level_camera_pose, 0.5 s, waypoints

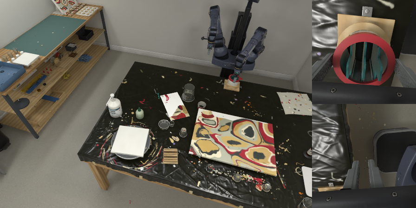R 531 1220 1826, 0 100 0, 29 0 96, 16. L 758 1336 1568, 0 100 0, 28 0 96, 110. Base. Camera 1441, 0 74 68, 100 1 0
R633805707500600500529500596016 L689834642500600500528500596110 B500500500

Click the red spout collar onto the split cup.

L692811645500600500528500596110
